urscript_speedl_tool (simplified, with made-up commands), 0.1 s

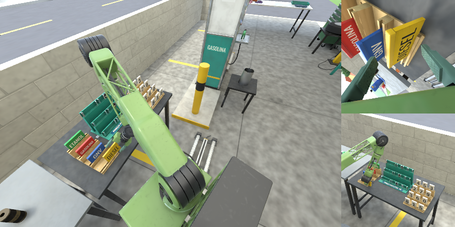R -399 885 451, -66 71 -22, 73 68 2, 93. Base. Camera 966, 0 75 66, 100 0 0

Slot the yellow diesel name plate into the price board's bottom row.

speedl(in_tool([-0.015, -0.013, 0.021, -0.73, 0.31, 0.29]), a=5)
rq_move(28)
set_base([0.000, 0.000, 0.00])
